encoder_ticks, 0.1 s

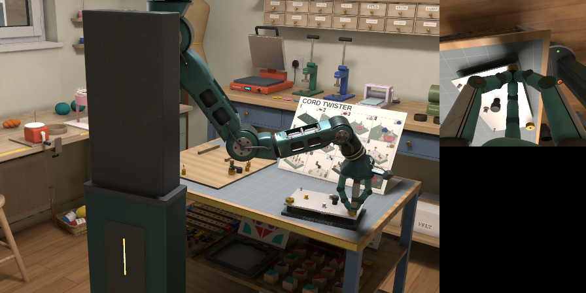R joints 69 28 79 14 -70 159, 287 -475 70, 0 1 -100, -66 75 0, 4, tips 0 -10 152, 9 5 152, -9 5 152. Torso joints 767. Base. Camera -1104 -643 651, 88 37 -29, 40 -92 2
2837,2371,2943,2208,1254,3858,4,0,-10,152,9,5,152,-9,5,152,767,0,0,2048

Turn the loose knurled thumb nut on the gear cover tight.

2865,2400,2914,2354,1162,3608,5,0,-12,153,10,5,153,-10,6,153,767,0,0,2048
